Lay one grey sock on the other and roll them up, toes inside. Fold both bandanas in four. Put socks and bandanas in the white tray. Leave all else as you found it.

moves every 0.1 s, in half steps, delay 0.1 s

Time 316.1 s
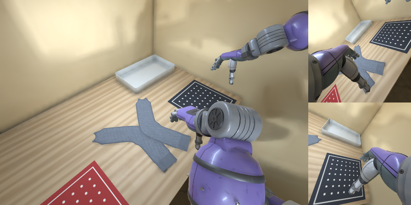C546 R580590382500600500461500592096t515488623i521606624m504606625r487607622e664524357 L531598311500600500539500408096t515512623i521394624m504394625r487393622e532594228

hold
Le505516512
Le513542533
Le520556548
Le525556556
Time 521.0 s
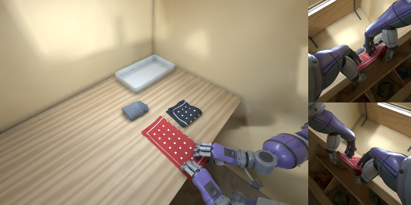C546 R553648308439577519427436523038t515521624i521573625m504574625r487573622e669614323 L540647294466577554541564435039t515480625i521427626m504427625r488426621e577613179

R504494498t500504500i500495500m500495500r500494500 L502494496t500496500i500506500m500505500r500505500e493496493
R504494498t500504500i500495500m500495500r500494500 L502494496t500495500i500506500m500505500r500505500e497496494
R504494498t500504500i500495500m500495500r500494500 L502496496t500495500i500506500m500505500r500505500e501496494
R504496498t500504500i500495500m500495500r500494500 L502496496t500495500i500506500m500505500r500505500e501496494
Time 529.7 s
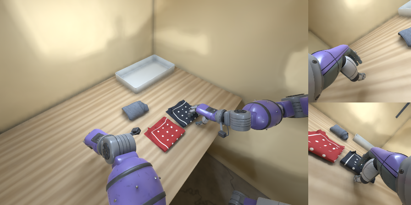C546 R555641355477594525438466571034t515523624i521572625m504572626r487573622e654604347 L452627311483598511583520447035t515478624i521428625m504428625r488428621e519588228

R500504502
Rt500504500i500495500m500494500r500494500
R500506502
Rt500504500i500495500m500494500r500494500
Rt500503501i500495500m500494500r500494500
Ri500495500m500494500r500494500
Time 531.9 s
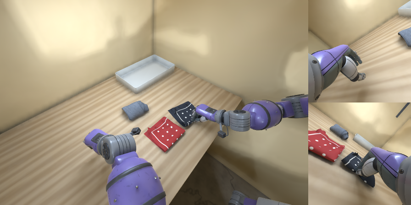C546 R554642356477594526438466571000t514543625i521551626m504547626r487547621e654605347 L452628311483598511583520447035t515478624i521428625m504428625r488428621e519588228

hold
R500502500
hold
R500504500
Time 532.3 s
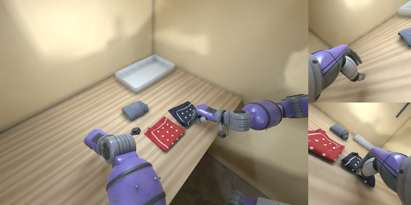C546 R554642356477594526438466571000t514542624i521550626m504547625r487547621e654605347 L452628311483598511583520447035t515478624i521428625m504428625r488428621e519588228

hold
R500502500
R500502500
hold
R500502500
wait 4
R496484504
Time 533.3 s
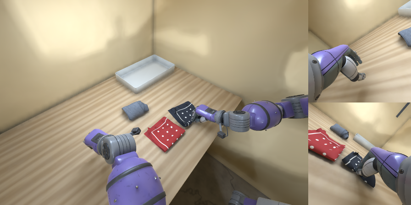C546 R554643356477594526438466571000t514543624i521550626m504547625r487547621e654605346 L452628311483598511583520447035t515478624i521428625m504428625r488428621e519588228

R491464509
R489454511
R493460509
R495474506
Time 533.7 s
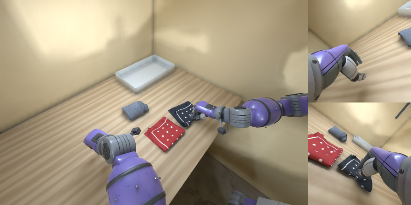C546 R553636357477594526438466571000t514543624i521550626m504547625r487547621e652603349 L452628311483598511583520447035t515478624i521428625m504428625r488428621e519588228

Rt501501500i500500499m500503500r500504500
hold
Rt501504499i500498499
Rm500500499
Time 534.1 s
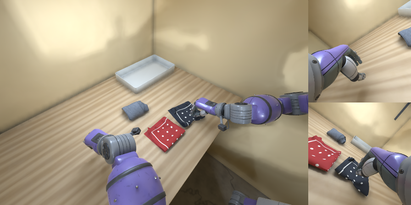C546 R553634358477594526438466571000t514542625i521552625m504550625r487551621e652603349 L452628311483598511583520447035t515478624i521428625m504428625r488428621e519588228

hold
Rt501504499
hold
hold
hold
hold
hold
hold
hold
hold
Rt500503499
hold
hold
Ri500497499
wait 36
Rt501503498
Ri499498499
R500502498493504493500t500496500i500504501m500505501r500505501
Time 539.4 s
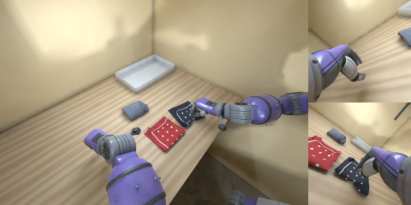C546 R552634358477594526438466571000t515543624i522552626m504550625r487551621e652603349 L452628311483598511583520447035t515478624i521428625m504428625r488428621e519588228

R500506496485508489500t500484501i501515501m499517501r500516502
R502506496483508486500t500476501i501521501m500523502r500519501e475498506
R502508496481508484500t500478500i499520499m501521500r500519499
R502508496479510484500i499513499m501512499
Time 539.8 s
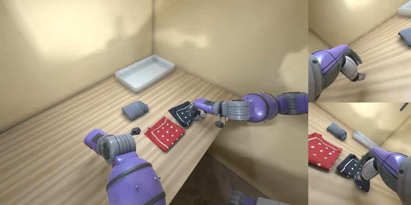C546 R553635357488598515440481577036t514521625i522572627m504572626r487571622e647603350 L452627311483598511583520447035t515478624i521428625m504428625r488428621e519588228

R503506494481508486500t501495500i499505499r500507499
R502504496489504491500t501499500
R500502500496502496500
R500500500
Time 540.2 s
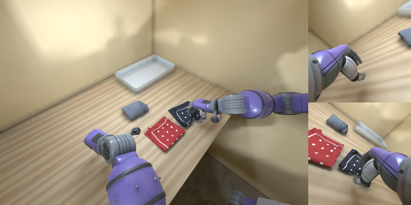C546 R554636356496600506442493581046t515516625i521577626m504577625r487578621e643604349 L452628311483598511583520447035t515478624i521428625m504428625r488428621e519588228

hold
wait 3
R500506502
R498520504
R497530506
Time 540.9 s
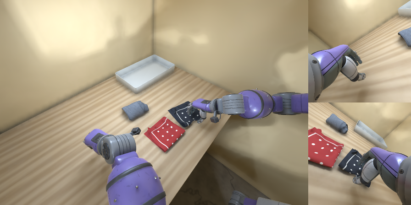C546 R554637356496600506442493581046t515516625i521577626m504577625r487578621e643604349 L452628311483598511583520447035t515478624i521428625m504428625r488428621e519588228

R497532508
R497528506
R498518502
R500512500
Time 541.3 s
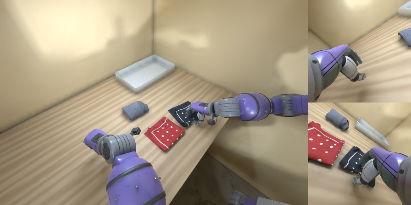C546 R553643357496600506442493581047t515516624i521577626m504577625r487578621e644605348 L452627311483598511583520447035t515478624i521428625m504428625r488428621e519588228

R500510500
R500508500
R500506500t501501500
Rt501506500i500494500m500495500r500495500
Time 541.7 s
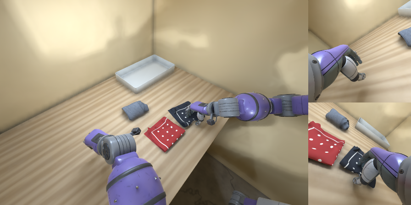C546 R553643357496600505442494581047t514516624i521577626m504577625r487578621e644605348 L452628311483598511583520447035t515478624i521428625m504428625r488428621e519588228

hold
Ri500494500m500495500r500495500
Ri500494500m500495500r500495500
Rt501505500i500494500m500495500r500495500
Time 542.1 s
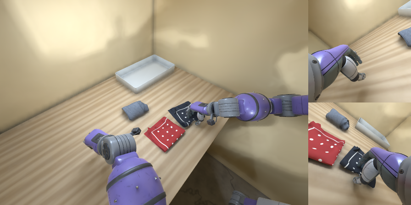C546 R553643357496600505442494581037t514518624i521569626m504571625r487572621e644605348 L452627311483598511583520447035t515478624i521428625m504428625r488428621e519588228

Rt501505500i500494500m500495500r500495500
Rt500506500i500494500m500495500r500495500
Rt500506500i500494500m500495500r500496500
Rt500506500i500494500m500495500r500495500
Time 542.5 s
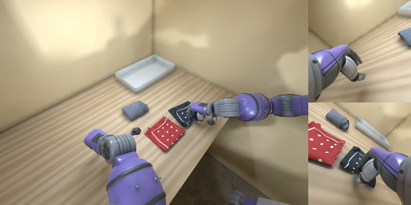C546 R553643357496600505442493581027t515521625i521561626m504564625r487565621e644605348 L452627311483598511583520447035t515478624i521428625m504428625r488428621e519588228

Rt500507500i500494500m500495500r500495500
R502506502t500507500i500494500m500495500r500495500
Rt500508499i500493499m500495500r500495500
Rt500509499i500493499m500495500r500495500
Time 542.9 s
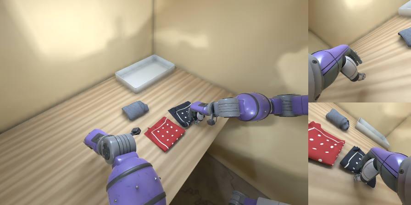C546 R553643357496600505442493581017t515525625i521555626m504559625r487560621e644605348 L452627311483598511583520447035t515478624i521428625m504428625r488428621e519588228

Ri500494499m500495500r500495500
Rt500506500i500496499m500495500r500495500
Rt500506500i500497499m500495500r500495500
Rt500507500m500495500r500495500
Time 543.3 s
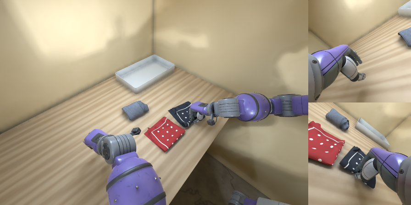C546 R553643357496600506442493581002t515532625i521547624m504552626r487553622e644605348 L452627311483598511583520447035t515478624i521428625m504428625r488428621e519588228

Rt500507500m500495500r500495500
Rt500508499r500496500
Rt500509499
Rt501508499
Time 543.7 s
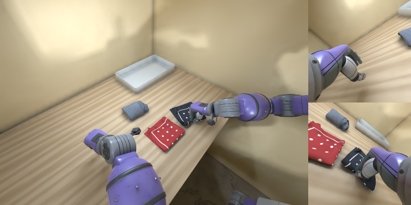C546 R553643357496600506442493581000t514538625i522548625m504547626r487547622e644605348 L452627311483598511583520447035t515478624i521428625m504428625r488428621e519588228

R500506500t501508500
Rt501508499i499501500
Rt502510497i499497499m500497499
Rt502519493i498490496m500495497
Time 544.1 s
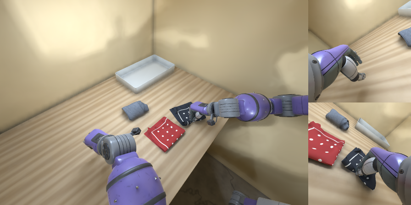C546 R553643357496600506442493581000t514541626i521550625m504547626r487547622e644605348 L452627311483598511583520447035t515478624i521428625m504428625r488428621e519588228

Rt503525490i498485494m501493496
hold
hold
hold
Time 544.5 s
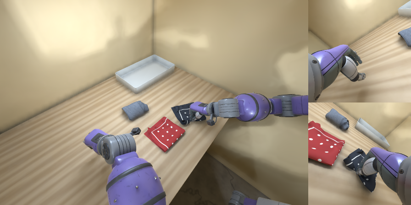C546 R553643357496600506442493581000t514543625i518551626m505546625r487547622e644605348 L452627311483598511583520447035t515478624i521428625m504428625r488428621e519588228

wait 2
R500482500
R502462500
R502454500
R500458498
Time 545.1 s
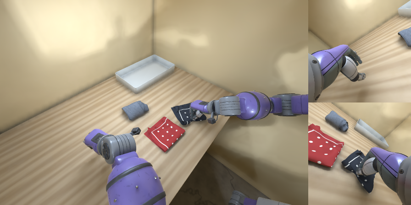C546 R553638357496600506442493581000t514543625i518551625m505546625r487547622e643604349 L452628311483598511583520447035t515478624i521428625m504428625r488428621e519588228

R500474500
R500490500t501501499i503500500m499504500r500504500
hold
Rt501501499
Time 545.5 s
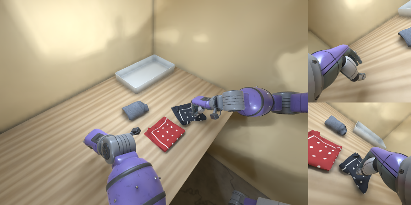C546 R553633357496600506442493581000t514542625i519551626m504548625r487549622e642603350 L452627311483598511583520447035t515478624i521428625m504428625r488428621e519588228

Rt501505498i501498499m500501500
Rt501505499i501499500
hold
Ri500501500
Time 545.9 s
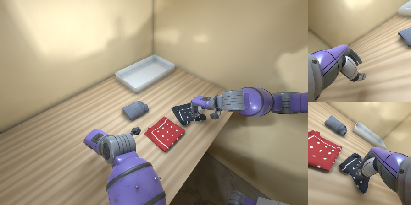C546 R553633357496600506442493581000t514541625i522550626m504550625r487551622e642603350 L452627311483598511583520447035t515478624i521428625m504428625r488428621e519588228

Rt501504499
Rt501503499
Rt501503499
Ri500501500
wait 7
Rt501503498i501502500
hold
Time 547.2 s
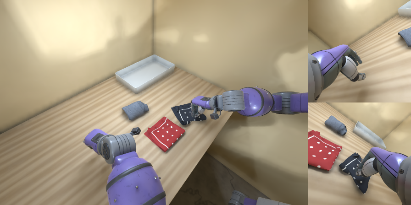C546 R553633357496600506442493581000t514540625i521549625m504550625r487551622e642603350 L452628311483598511583520447035t515478624i521428625m504428625r488428621e519588228

hold
Rt501505499i500501500
Rt501506499
Rt501505499
Rt501503499i500502500
hold
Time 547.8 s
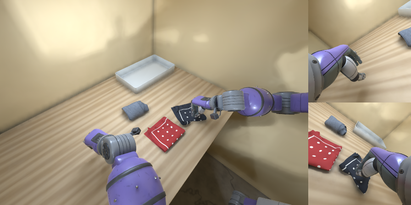C546 R553633357496600506442493581000t514540625i522549625m504550625r487551622e642603350 L452628311483598511583520447035t515478624i521428625m504428625r488428621e519588228

hold
hold
Rt501504499
hold
hold
hold
Ri501503500
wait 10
R477498486498496498500t500502499i501505501m500501500r500501500
R452496472494490495500t500496499i501511502m500506500r500506500
R435496460493484493500t500490500i501515502m500511501r500508500
R426496451493480493500t501488500i500513500m500513501r501508499e421498489
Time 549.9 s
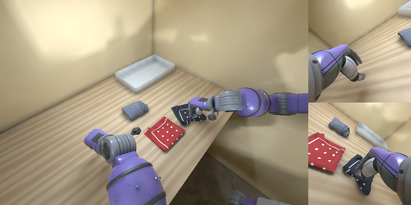C546 R547633353498600503438497578000t514539624i522553626m504553625r487555622e632605348 L452627311483598511583520447035t515478624i521428625m504428625r488428621e519588228

R422494449491480493500i500512500r500509500e417494487
R420496449491480493500i499508499m500504500e417492481
R422506449491480493500t500499500i499503499
R424514451493482493500
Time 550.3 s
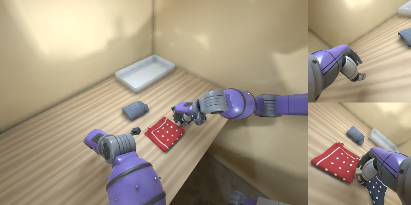C546 R530632341504600497427505568022t514528624i522567627m504564626r487564621e614603344 L452627311483598511583520447035t515478624i521428625m504428625r488428621e519588228

R437518460493484493500i500498499
R456516472494490495500t501501500
R477510484498494500500
R492504495
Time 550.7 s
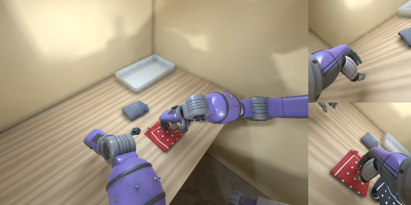C546 R518636333510599493421512560021t515529624i521565626m504564626r487565622e605602339 L452628311483598511583520447035t515478624i521428625m504428625r488428621e519588228

hold
hold
R500502500
R500514500
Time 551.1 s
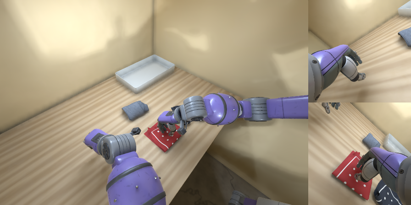C546 R517636333509599493420512559021t515529624i521565626m504564626r487565622e605602339 L452628311483598511583520447035t515478624i521428625m504428625r488428621e519588228

R502528500
R502532498500500498500
R500530500
R500520500
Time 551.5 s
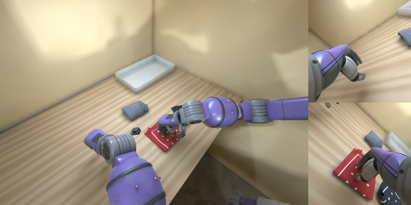C546 R518643333510599493420512559021t515529624i521565626m504564626r487565622e606603337 L452628311483598511583520447035t515478624i521428625m504428625r488428621e519588228

R502510500
Rm500501500
R504508496
R520506484498500498500
